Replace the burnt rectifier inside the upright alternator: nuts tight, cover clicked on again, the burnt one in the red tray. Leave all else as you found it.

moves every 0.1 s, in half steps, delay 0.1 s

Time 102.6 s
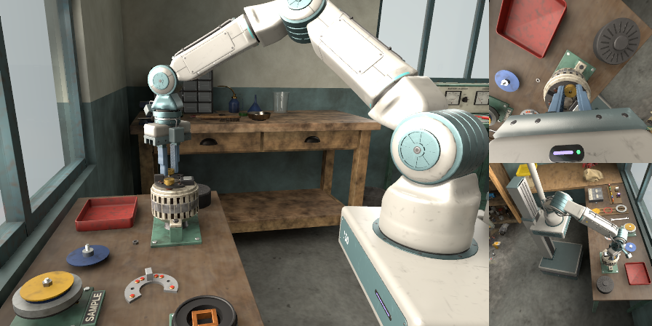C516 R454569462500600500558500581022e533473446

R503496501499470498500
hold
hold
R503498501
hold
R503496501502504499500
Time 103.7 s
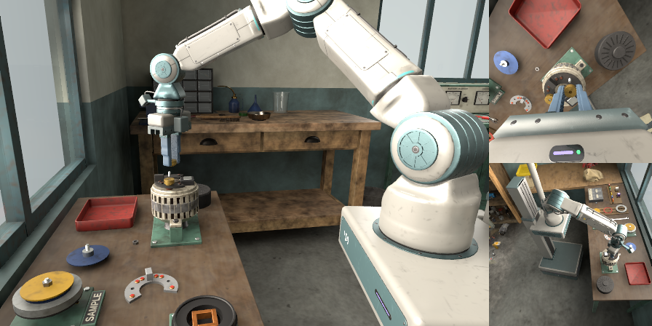C516 R457562461500600501555500584022e536470445

R553476457500612500500e531440449
R557488455499614498500e528446445
R558500457499616498500
R555510456500616500500
R555520456500616500500
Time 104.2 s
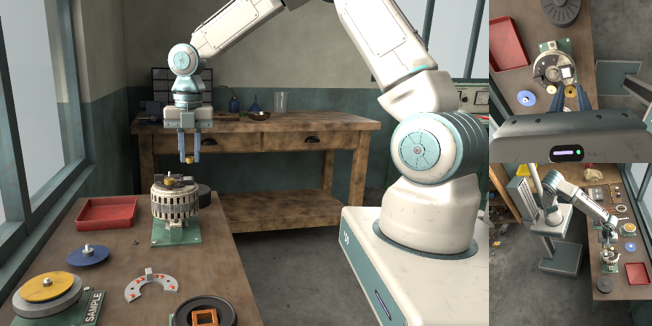C516 R471558450500600501600500498022e543455431

R553532460500614500500
R548540464500614500500
R541550468498616501500
R536556474498616501500
R529558478500610500500
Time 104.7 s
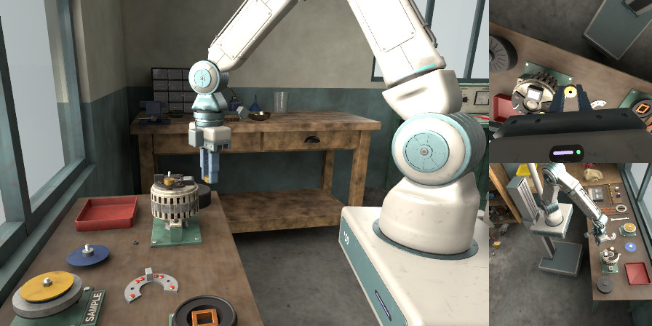C516 R483568440500600500550500413022e544448419

R524558482500600500500
R519556485500572500500
R515558490500540500500
R513574491500516500500
R513594491
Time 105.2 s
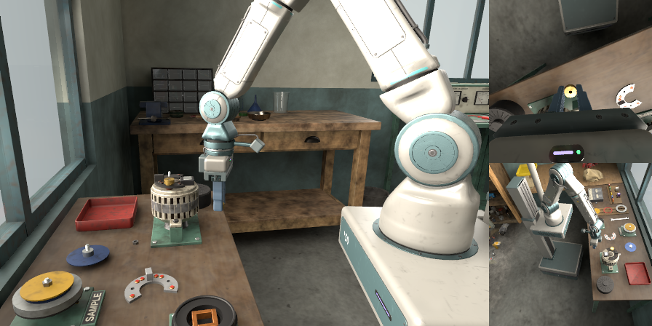C516 R489586436500600501487501401022e533453417

R508594494
R503580498500500500500
R502556499
R502538499
R500518500
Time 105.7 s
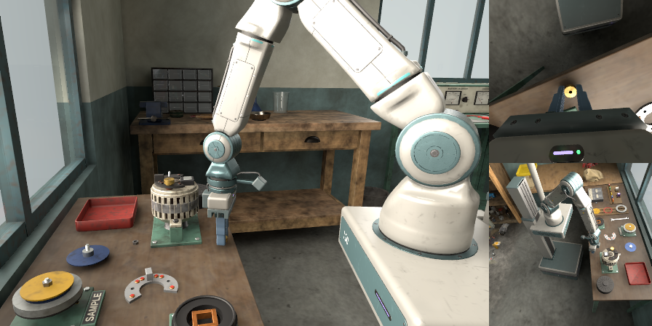C516 R490604435500600500487500401022e522464422

hold
hold
R500500500
hold
hold
hold
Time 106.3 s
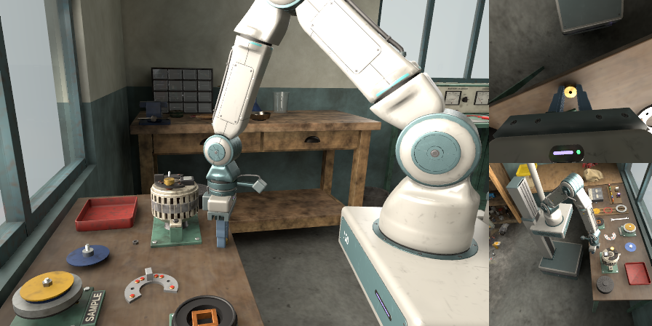C516 R490604435500600500487500401022e522464422

R500500500500500500511
hold
hold
hold
R500494500500504500500
R499476498500510500500
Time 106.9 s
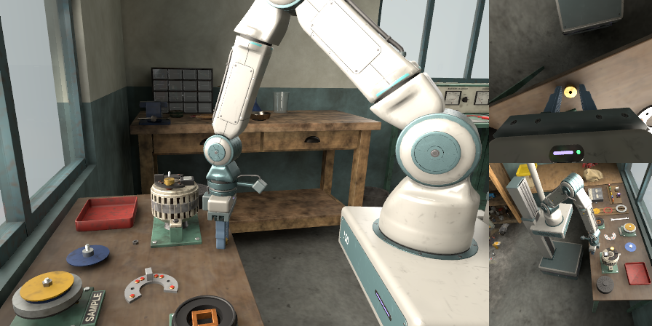C516 R490604435500600500486500401033e522464422

R499458498500528500500
R499446498500562500500
R497440502500592500500
R494432502500610500500
R489428502498618501500
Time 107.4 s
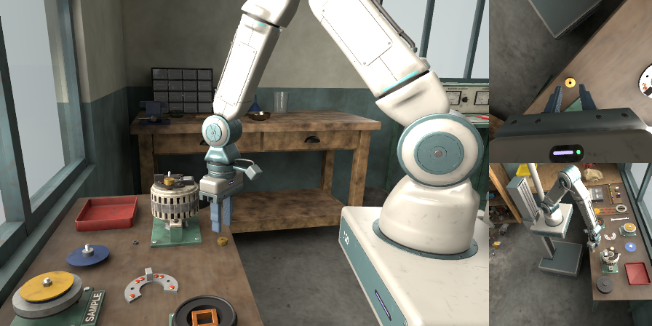C516 R490592436500600501440501420033e526457415

R487428502498622501500
R482430505500622500500
R478430507500620500500
R472432509500620500500
R467436512498622501500
